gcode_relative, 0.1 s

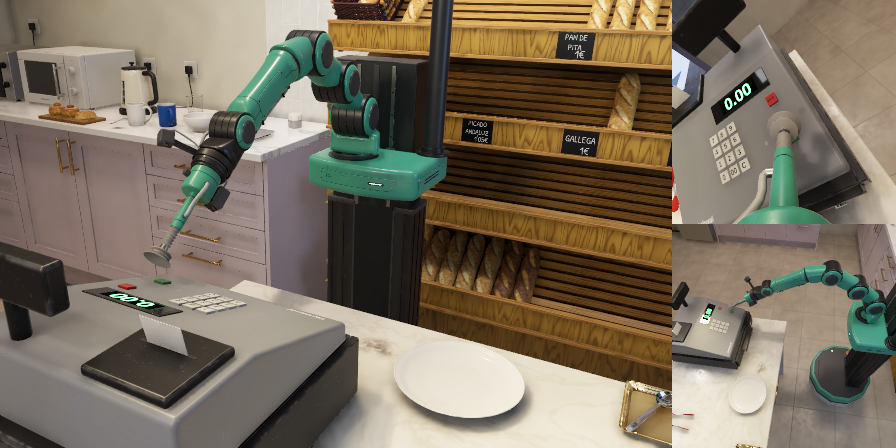R 846 63 165, 82 7 -57, -26 -84 -47, 40. Camera 1463 707 551, -82 -44 -36, -48 88 1

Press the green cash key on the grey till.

G91 G1 X2.6 Y4.3 Z-2.1 A0.0 B0.0 C0.5 S40.0
